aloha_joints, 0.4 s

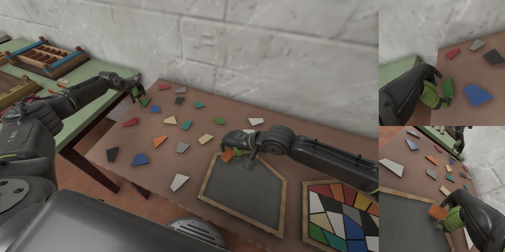R joints 65 39 -88 111 59 -48 13, 416 -32 60, 0 0 -100, 45 89 0, 19, tips 15 23 124, 16 69 125, 6 45 63, -10 42 56, -22 42 51. L joints 58 55 -67 57 81 -37 16, 614 456 44, 7 -23 -97, -97 -24 -1, 40, tips 15 -9 124, 15 -84 126, 6 -44 74, -10 -40 66, -21 -39 60. Torso joints 463. Base. Camera 95 25 604, 58 19 -79, 31 -95 0
[1.008, 0.967, -1.177, 1.003, 1.422, -0.643, 0.281, 0.42, 0.015, -0.009, 0.124, 0.015, -0.084, 0.126, 0.006, -0.044, 0.074, -0.010, -0.040, 0.066, -0.021, -0.039, 0.060, 1.136, 0.685, -1.531, 1.941, 1.031, -0.839, 0.222, 0.20, 0.015, 0.023, 0.124, 0.016, 0.069, 0.125, 0.006, 0.045, 0.063, -0.010, 0.042, 0.056, -0.022, 0.042, 0.051, 0.463, 0.000, 0.000, 0.000]

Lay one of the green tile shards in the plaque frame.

[1.007, 0.967, -1.177, 1.003, 1.423, -0.643, 0.281, 0.42, 0.015, -0.009, 0.124, 0.015, -0.085, 0.126, 0.006, -0.044, 0.075, -0.010, -0.040, 0.067, -0.021, -0.039, 0.059, 1.186, 0.739, -1.553, 1.734, 1.670, -0.847, -0.734, 0.04, 0.016, 0.037, 0.121, 0.017, 0.055, 0.122, 0.006, 0.045, 0.063, -0.010, 0.043, 0.055, -0.021, 0.042, 0.051, 0.463, 0.000, 0.000, 0.000]
